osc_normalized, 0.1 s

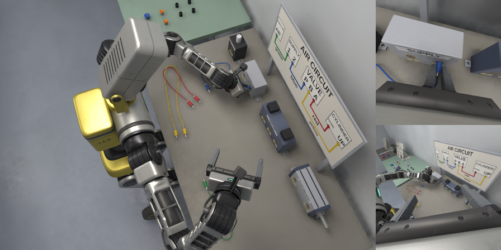R 300 -369 482, 56 68 -47, 80 -60 8, 110. L 559 32 59, 64 -2 -77, -4 -100 0, 14. Base. Camera 102 -599 1364, 11 39 -91, 94 -35 -4

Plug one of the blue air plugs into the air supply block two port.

[0.000, 0.000, 0.000, 0.000, 0.000, 0.000, -1.00, 0.000, 0.000, 0.000, 0.000, 0.000, 0.000, 1.00, 0.000, 0.000, 0.000]
